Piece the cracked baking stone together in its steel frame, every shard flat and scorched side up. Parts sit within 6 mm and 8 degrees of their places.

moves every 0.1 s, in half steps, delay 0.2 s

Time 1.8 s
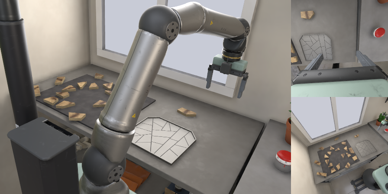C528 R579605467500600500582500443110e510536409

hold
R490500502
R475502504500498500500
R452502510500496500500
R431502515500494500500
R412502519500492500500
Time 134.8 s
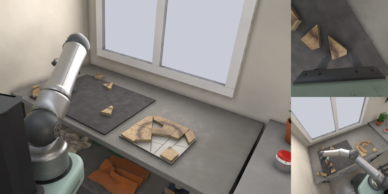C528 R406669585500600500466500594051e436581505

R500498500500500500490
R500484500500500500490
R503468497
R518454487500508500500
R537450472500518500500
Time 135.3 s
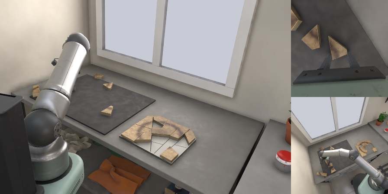C528 R406667585500600500466500594050e436581505

R558458452500530500500
R573474439499540501500
R581488433499544501500e552442444
R584496433500542500500
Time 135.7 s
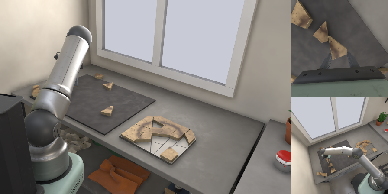C528 R414658579501600501478500598050e441570498

R584498433500542500500
R582498432499544501500
R582500432497544500500
R584500433499544499500
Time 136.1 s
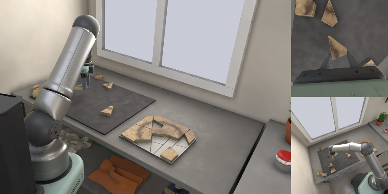C528 R432656565500600501511499599050e450558485

R584498433500542500500
R584498433500542500500
R584500433499544501500
R581500433499544501500
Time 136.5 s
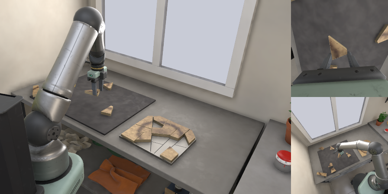C528 R448656551500600500540500592050e455549473

R584500433499542499500
R582500432499542499500
R582500432500544500500
R584498433500544500500
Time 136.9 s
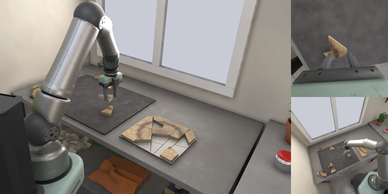C528 R468656535500600500571500571050e457544463

R584498433500542500500
R584500433500542500500
R582500432499544499500
R581500433499544499500
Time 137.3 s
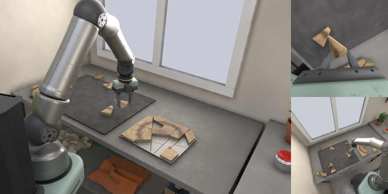C528 R487656520500600500590500544050e460540455

R582500434500542500500
R584500433500542500500
R584500433500542500500
R582500432500544500500
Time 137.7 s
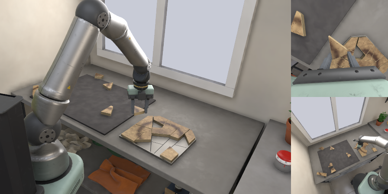C528 R505656505500600500599500512050e463540449

R585498432500544500500
R584500433500542500500
R582502434499542499500
R579504435499542499500
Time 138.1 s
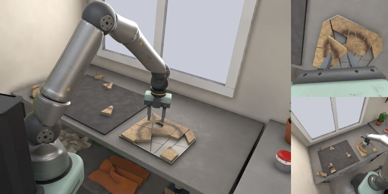C528 R523656490500600500598500479050e469541445

R574508438500540500500e540520483
R566514446500534500500
R551524460500526500500
R532530475500516500500
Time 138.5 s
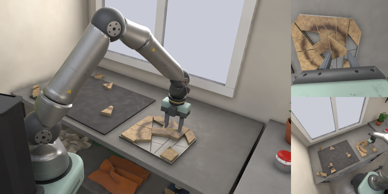C528 R541657475500600500586500449050e476545442

R515528487501508499500
R504522496
R500510500499500499500
hold
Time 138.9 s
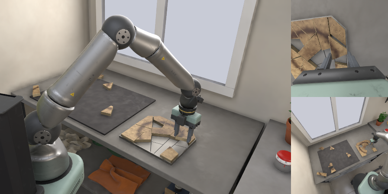C528 R549663469500600500578500437050e483549441

R499500501500500500500
hold
hold
R501502501500502500500
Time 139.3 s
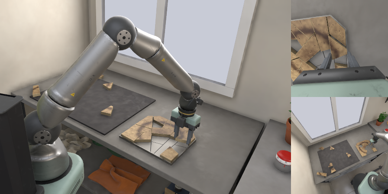C528 R549665469500600500578500437050e483550442

R501504501500504500500
R501508501
R500510500
R500512500
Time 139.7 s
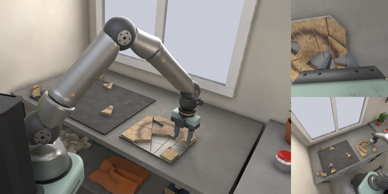C528 R549665469500600500577500436050e483550442

R499510499
R500510500
R500510500
R500508503
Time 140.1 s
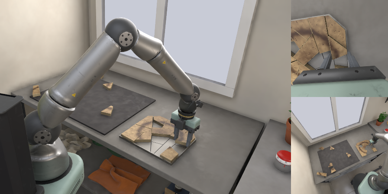C528 R549668469500600500577500436050e485551443

R502508504
hold
hold
hold
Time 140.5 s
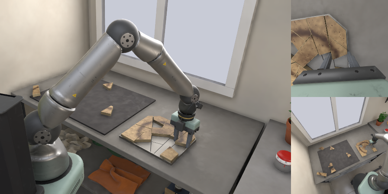C528 R549670470500600500577500436050e486552443

hold
R500500500500498500516
hold
hold
hold
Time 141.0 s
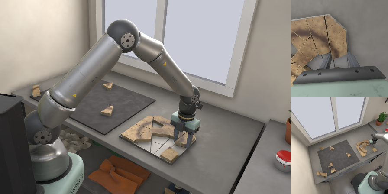C528 R549670470500600500577500436064e486552443

R500498500
R500486500
R499468501
R491450510500502500500
R480438525
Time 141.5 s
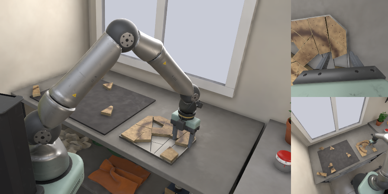C528 R549668470500600500577500437066e485552443

R464444548500504500500
R449458570500506500500
R441474582500508500500
R438486585500508500500
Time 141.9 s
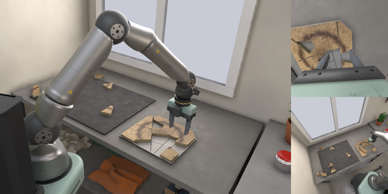C528 R543656478500600500576500435066e478546443

R435496585499506501500
R435500585500506500500
R438500585501508501500
R438500585501508501500
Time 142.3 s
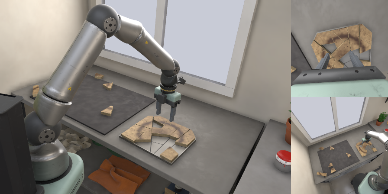C528 R529653496500600499572499431066e470544450

R437500586500506500500
R435500585500506500500
R437500586500508500500
R438500585500508500500
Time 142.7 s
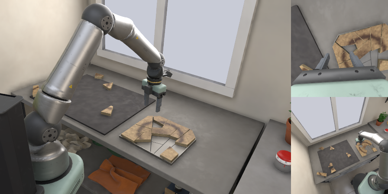C528 R515653515500600500568500427066e465544458

R437500586500506500500
R435500585501506501500
R437500586501508501500
R438500585500508500500
